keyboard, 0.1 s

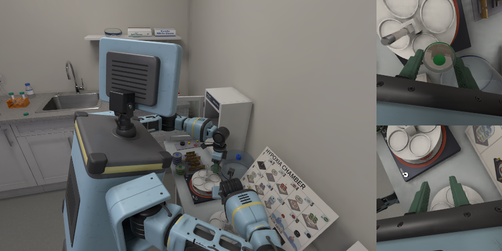R 169 725 655, 0 81 58, 100 1 -3, 38. L 172 745 873, -3 100 0, 33 1 94, 58. Base. Camera 850, 1 49 87, 100 -2 0

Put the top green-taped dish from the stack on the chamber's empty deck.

R> d6 f2 s19 e2 L> a2 f3 s7 x5
